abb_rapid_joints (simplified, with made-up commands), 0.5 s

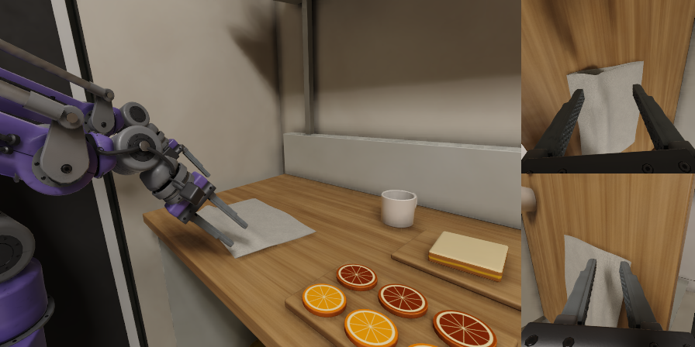R joints -53 14 117 -21 47 -68, 371 288 64, 51 39 -77, -61 -46 -64, 32. L joints 66 -16 113 29 56 -122, 210 532 92, 48 34 -80, 59 55 59, 67. Torso joints 283. Camera 505 -206 310, -14 96 -25, 99 13 -7
T_ROB_R: MoveAbsJ [-53.2,13.8,116.8,-20.6,47.3,-67.6], v10, fine, tool0;
T_ROB_R: g_MoveTo 31.9;
T_ROB_L: MoveAbsJ [66.2,-15.7,113.1,28.9,56.4,-121.9], v10, fine, tool0;
T_ROB_L: g_MoveTo 67.5;
Set_torso [283.1];

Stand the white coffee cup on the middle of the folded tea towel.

T_ROB_R: MoveAbsJ [-47.3,8.2,102.4,-11.5,58.0,-77.8], v200, fine, tool0;
T_ROB_R: g_MoveTo 80.0;
T_ROB_L: MoveAbsJ [47.9,-10.1,101.8,20.1,51.8,-82.1], v300, fine, tool0;
T_ROB_L: g_MoveTo 80.0;
